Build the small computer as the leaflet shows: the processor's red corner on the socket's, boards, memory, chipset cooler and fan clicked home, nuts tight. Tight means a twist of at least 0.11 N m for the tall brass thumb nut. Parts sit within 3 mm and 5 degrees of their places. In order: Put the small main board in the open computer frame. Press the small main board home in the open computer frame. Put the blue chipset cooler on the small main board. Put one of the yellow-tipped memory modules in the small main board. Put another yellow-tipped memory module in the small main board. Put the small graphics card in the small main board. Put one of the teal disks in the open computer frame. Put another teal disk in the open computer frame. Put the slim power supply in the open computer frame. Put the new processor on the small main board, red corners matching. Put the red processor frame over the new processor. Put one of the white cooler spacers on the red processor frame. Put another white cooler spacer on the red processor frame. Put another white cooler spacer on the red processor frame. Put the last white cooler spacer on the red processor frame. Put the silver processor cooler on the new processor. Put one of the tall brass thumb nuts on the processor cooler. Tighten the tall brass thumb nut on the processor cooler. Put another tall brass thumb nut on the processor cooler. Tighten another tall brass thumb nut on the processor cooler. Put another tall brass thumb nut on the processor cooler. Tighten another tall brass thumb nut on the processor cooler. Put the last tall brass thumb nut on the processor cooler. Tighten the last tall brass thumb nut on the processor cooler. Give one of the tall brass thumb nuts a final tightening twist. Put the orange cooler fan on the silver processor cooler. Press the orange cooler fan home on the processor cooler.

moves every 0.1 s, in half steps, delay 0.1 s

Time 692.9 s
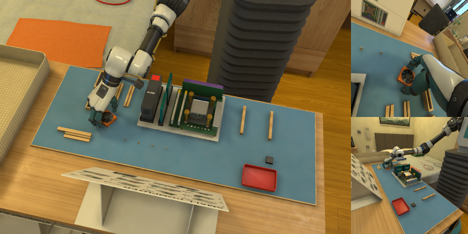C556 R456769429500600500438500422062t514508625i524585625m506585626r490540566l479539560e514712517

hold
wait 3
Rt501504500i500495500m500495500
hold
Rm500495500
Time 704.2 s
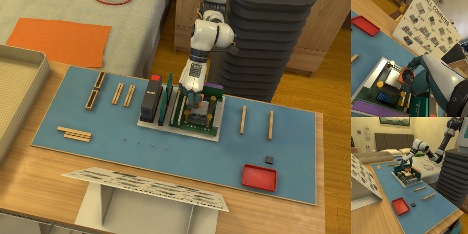C556 R535745433500600498477498403045t516515624i524576625m507576625r489543556l478542551e554732528

R530524502
R515518502500498500500
R506512501
hold
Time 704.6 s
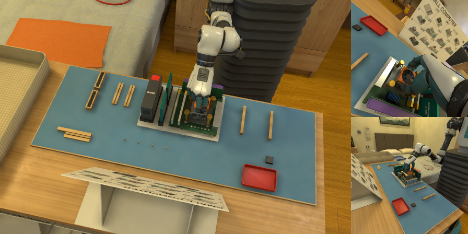C556 R539750433500600498479498402045t516515624i524576625m507576625r489543556l478542551e558732529

R503498501
hold
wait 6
R503498498
hold
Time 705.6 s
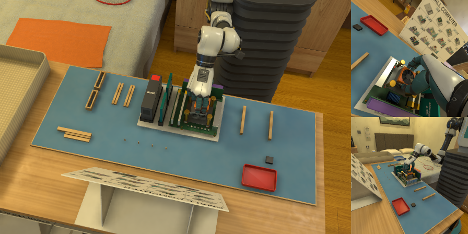C556 R539750433500600498479498402045t516515624i524576625m507576625r489543556l478542551e559732529

hold
hold
R496498500498500501500
R490500499497500502500
R492500498
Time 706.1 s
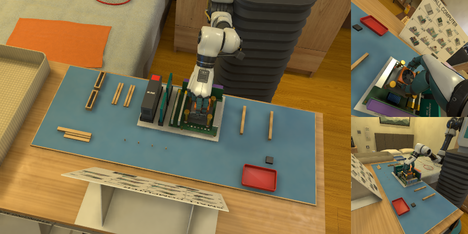C556 R539750432500600497479497402045t516515624i524576625m507576625r489543556l478542551e557733530

hold
hold
hold
hold
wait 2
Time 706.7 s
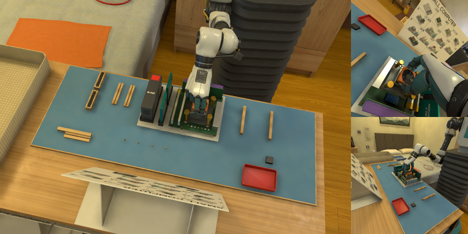C556 R538750432499600497479497402045t516515624i524576625m507576625r489543556l478542551e557733530

R501498502
R502500503503498501500
R502502503504498500500
R504504502t500514498i499493499m500493497
R503506501
R503506501
